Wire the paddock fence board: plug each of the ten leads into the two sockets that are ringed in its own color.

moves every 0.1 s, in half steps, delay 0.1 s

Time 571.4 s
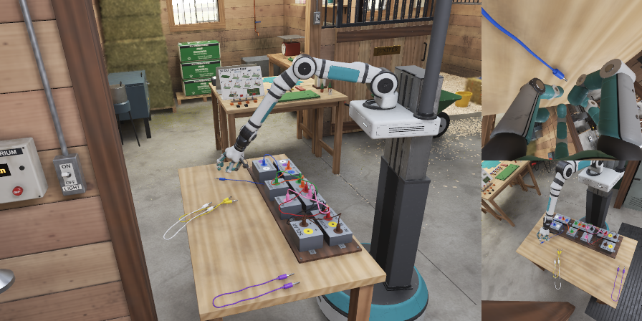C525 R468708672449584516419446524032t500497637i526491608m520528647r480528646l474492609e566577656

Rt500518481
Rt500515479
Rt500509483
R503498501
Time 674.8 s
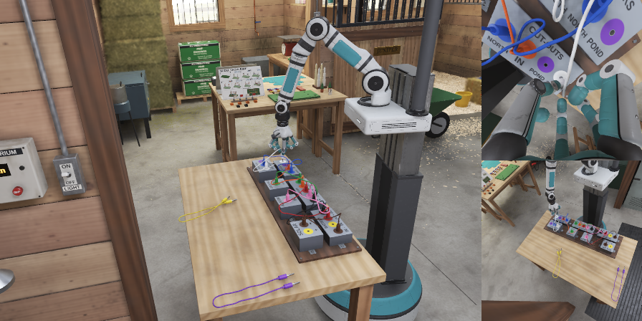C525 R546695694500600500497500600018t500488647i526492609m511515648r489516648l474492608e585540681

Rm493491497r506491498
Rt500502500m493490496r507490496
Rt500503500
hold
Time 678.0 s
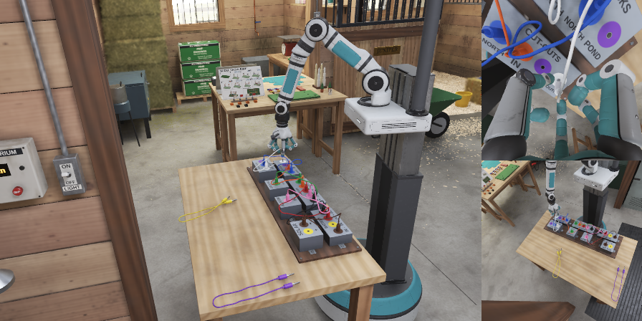C525 R544697694498600500497500600038t500467647i526492609m514520646r485520645l474492608e585541681

hold
R506494499499500498500r499501500
R510488498498500496500
hold
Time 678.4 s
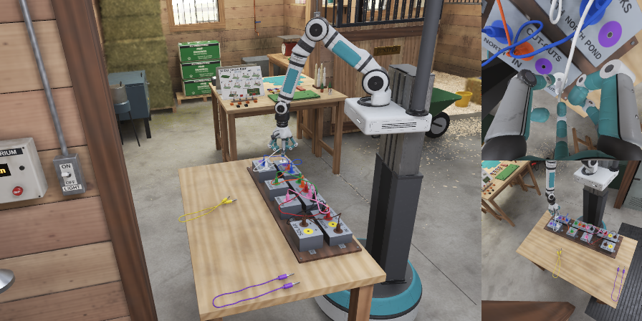C525 R545696693500600500497500600045t500469647i526492609m517524646r482524647l474492608e585540681

R504498500
hold
hold
hold
Rt500512502m495493501r505493501
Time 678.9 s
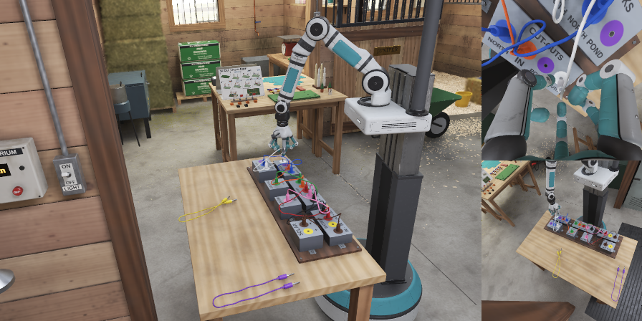C525 R546696693500600499497501600045t500469647i526492609m517524646r482524647l474492608e585540681

hold
Rt500513501m495493501r505493501
Rt500513498m495493500r505493500
Rm495493500r505493500
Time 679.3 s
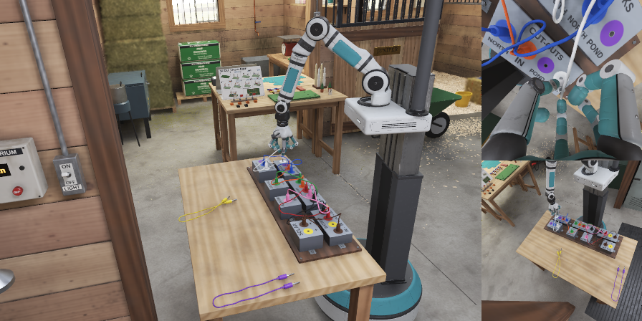C525 R546696693500600499497501600026t500482649i526492609m513518648r487518648l474492608e585540681

Rm495492499r506492499
Rt500504498m494491498r507491497
Rt500504498m493490496r507490496
Rt500504497
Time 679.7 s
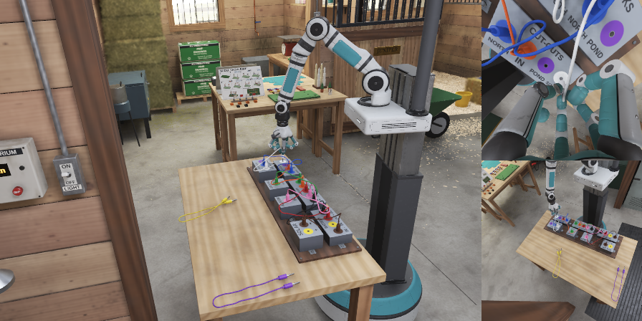C525 R546695693500600499497501600007t500490647i526492609m507509647r493509647l474492608e585540681

Rt500504498m495494497
Rm492491494r506493496
Rm490489491r509491493
R503500501m488487489r511490491
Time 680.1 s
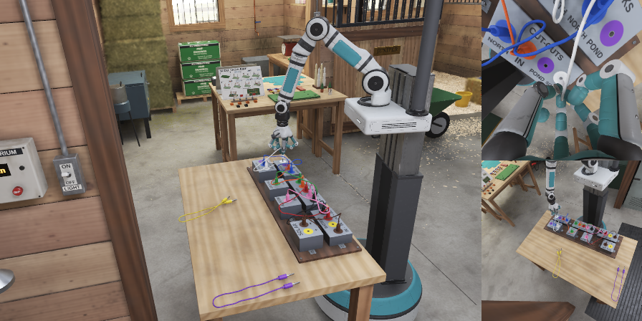C525 R546695693500600499497501600002t500489647i526492609m505506646r495505646l474492608e585540681

R503504501502500499500t500506497m487487488r513489489
R501510502t500507496r514490489
R500514500t500509495m486489488r515491488
R502520499
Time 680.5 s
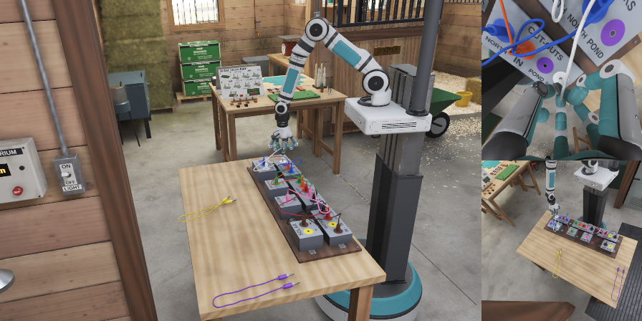C525 R546697694500600500497500600000t500488647i526492609m505505646r495504645l474492608e585540681

R503522501
R503524501t500502499m497499498r503499499
R502530499t500504499m495498497r505499498
R502532499t500506498m493497496r506498497
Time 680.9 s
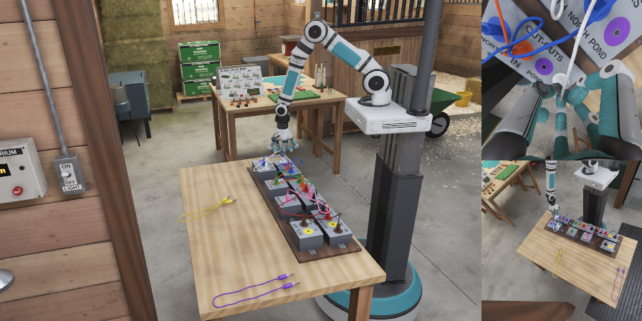C525 R546700694500600500497500600001t500488647i526492609m505505645r495504645l474492608e582544682

Rt500507498m491495494r508498495
Rt500509497m489493493r511496494
Rt500509496m488491491r513495493
hold
R501518502
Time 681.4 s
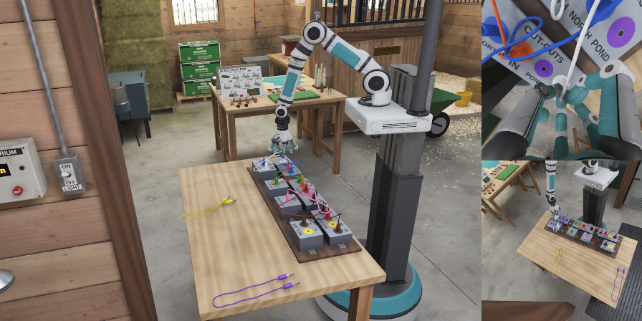C525 R546701693500600500497500600001t500490647i526492609m504506645r495506645l474492608e582544682

R501522502
R501524502t500500499m497496498r503497498
R501514502t500501498m496494497r505495497
R500502500m494492495r508494496
R502496499t500504497m493491494r510493495
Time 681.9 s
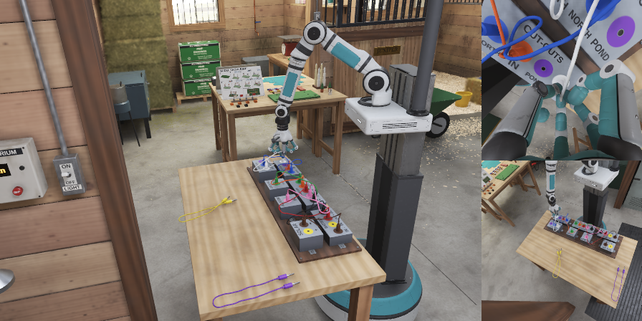C525 R546701694500600500497500600001t500488647i526492609m504505645r495504645l474492608e582544682

R502494499t500506497m491490492r512493493
R502494499t500508497m490489491r513492491
hold
Rt500504499m496498497r503499497
Rt500506498m495498496r503501497
Rt500496499m504508501r496508501
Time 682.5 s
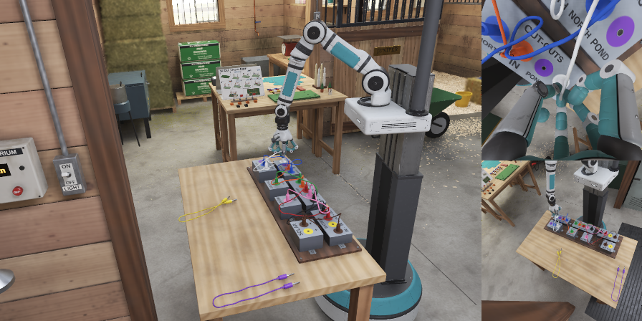C525 R546700693500600500497500600002t500488648i526492609m505506646r495505646l474492608e582543682

Rt500488499m505507501r495507501
Rt500488499m506507501r495507501
Rt500488498m506507500r494507500
Rt500488499m505507500r495507500
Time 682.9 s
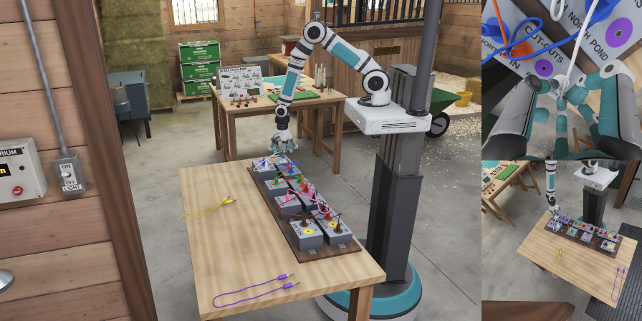C525 R546700693500600500497500600019t500478647i526492609m509512646r491512646l474492608e583543681

Rt500492500m505507500r495507500
Rt500496501m506509500r494509501
Rm505508500r495508501
hold
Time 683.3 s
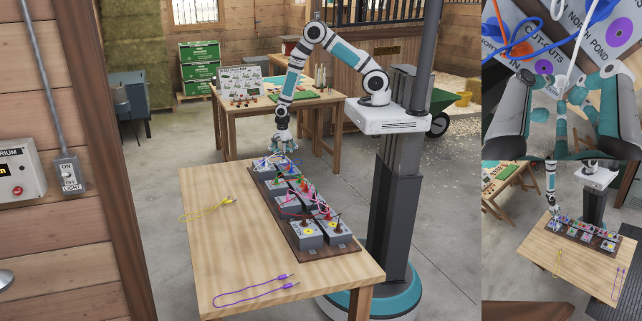C525 R546700693500600500497500600039t500469646i526492609m515520646r485521646l474492608e583543682

hold
R503462501
R501426502
R503410501
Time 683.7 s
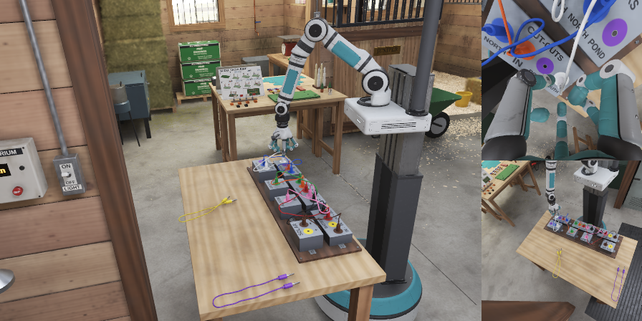C525 R545692694500600500497500600046t500469646i526492609m518525646r482525647l474492608e587537680

R504412498
R500412500
R500420500
R501450502
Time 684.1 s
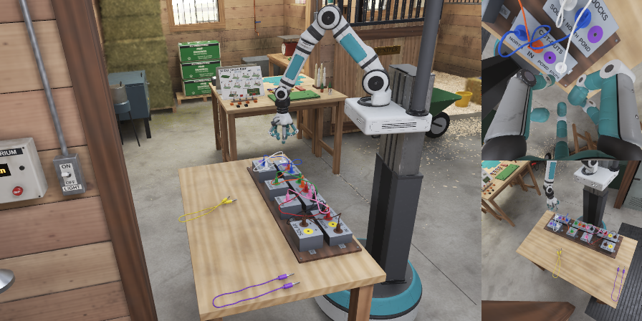C525 R546676693500600500497500600046t500469647i526492609m518525646r482525647l474492608e597528677

hold
hold
hold
hold
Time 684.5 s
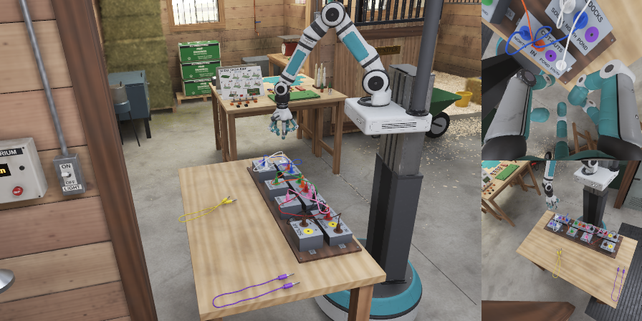C525 R545672694500600500497500600046t500469647i526492609m518525646r482525647l474492608e601525676

B504505500
B510512500
B518521500
B525529500
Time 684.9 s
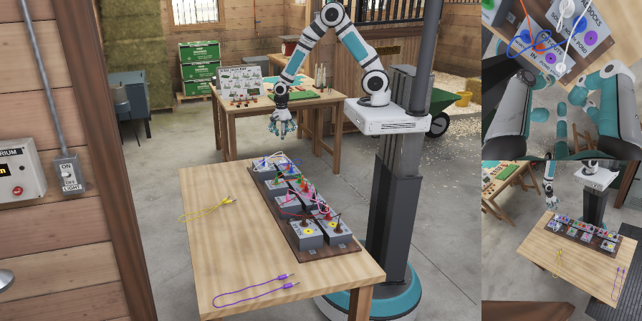C525 R542672689500600500497500600046t500469646i526492609m518525646r482525647l474492608e597525671

B531537500
B536542500
R501498497 B539546500
B541548500
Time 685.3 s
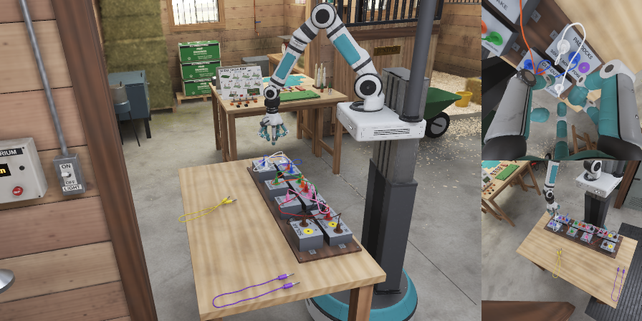C525 R527672671500600500497500600046t500469646i526492609m518525646r482525647l474492608e582525653

B542550500
B542549500
B540547500
B537543500
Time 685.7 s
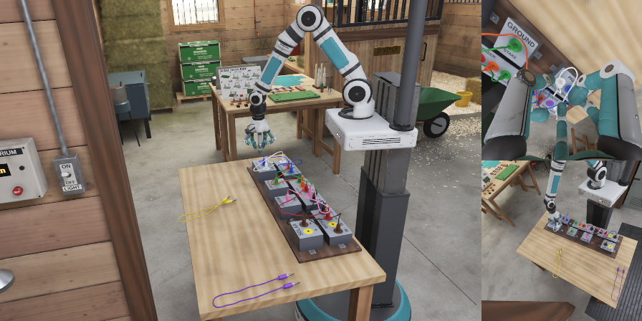C525 R509672648500600500497500600046t500469646i526492609m518525646r482525647l474492608e564525631

B532538500
B527531500
B521523500
B514515500
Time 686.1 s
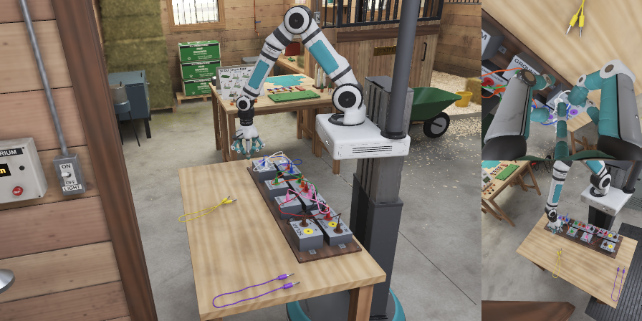C525 R498672635500600501497499600046t500469647i526492609m518525646r482525647l474492608e554525619

B506507500
hold
hold
hold
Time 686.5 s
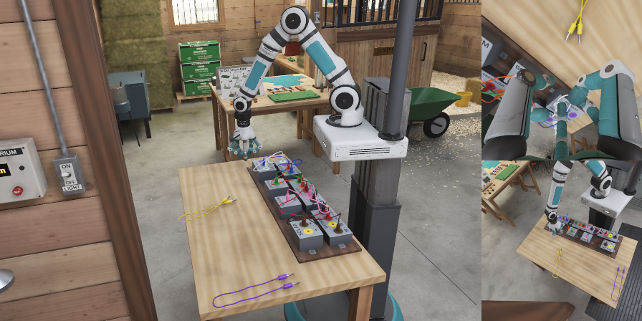C525 R496671633500600500497500600046t500469646i526492609m518525646r482525647l474492608e551525615

hold
hold
hold
hold
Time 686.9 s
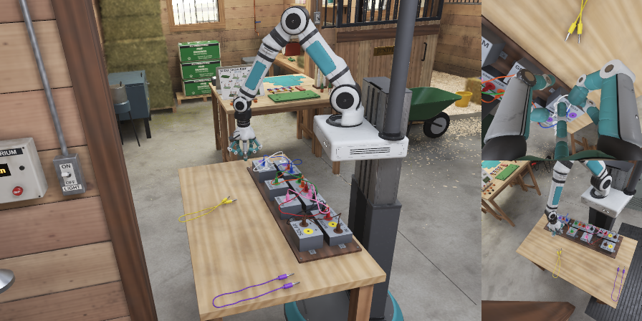C525 R495672632500600500497500600046t500469646i526492609m518525646r482525647l474492608e551525615

hold
R497486497496506515500
R489478490492514527500
R479482483495516533500
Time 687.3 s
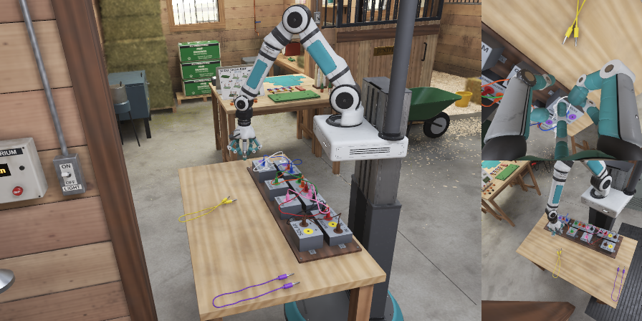C525 R494670632493600498500502600046t500469646i526492609m518525646r482525647l474492608e552524615

R469494479498512531500
R470504480502508525500
R478510484505506517500
R481510486506506515500
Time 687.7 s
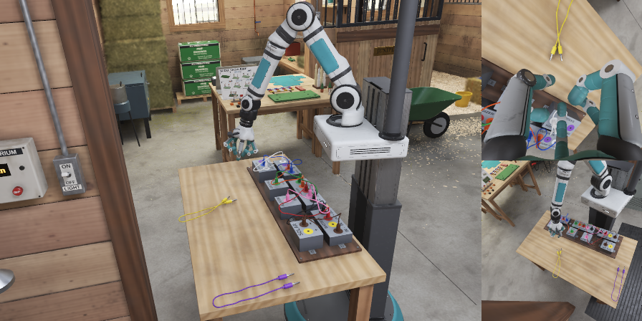C525 R488669627473596500508503600046t500469646i526492609m518525646r482525647l474492608e555522613

R480508485506506515500
R478512484510506513500
R468524477521506513500
R459532472529508511500
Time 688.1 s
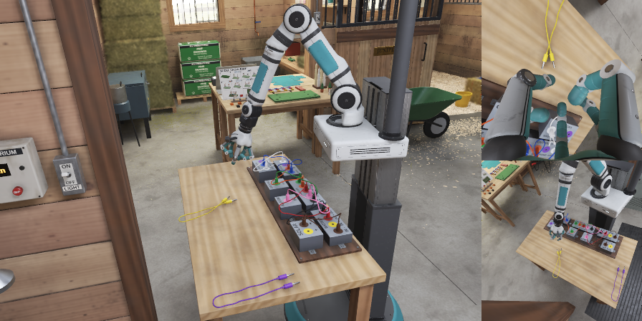C525 R482673624463593508513496599046t500469646i526492609m518525646r482525647l474492608e552523610

R465534474533508505500
R471534478533508501500
R472534481532510497500
R474536481532512493500
